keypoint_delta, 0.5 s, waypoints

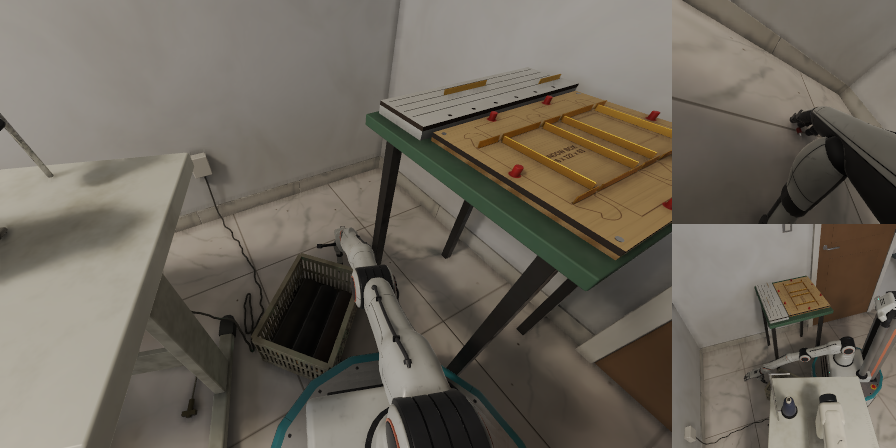R 21 1079 878, 0 100 4, -3 -4 100, 136, tips 24 -45 162, 34 181 160, 6 192 166, -21 178 161, -44 141 149. Base. Head -8 45. Camera 1090, 0 71 71, 100 0 0

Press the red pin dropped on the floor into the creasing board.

R502499494495493489507506489t500500500i500500500m500499500r500500500l499505498 E500500
